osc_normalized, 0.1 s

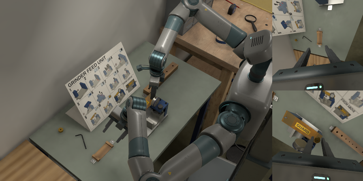R 493 47 123, 0 0 -100, 31 -95 0, 34. L 528 410 188, 37 13 -92, -93 1 -37, 66. Camera 72 1131 1487, 28 -59 -76, -88 -48 4

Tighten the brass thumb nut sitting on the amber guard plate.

[-0.002, -0.002, 0.003, -0.001, 0.003, 0.307, 0.47, 0.000, 0.000, 0.000, 0.000, 0.000, 0.000, -0.03]
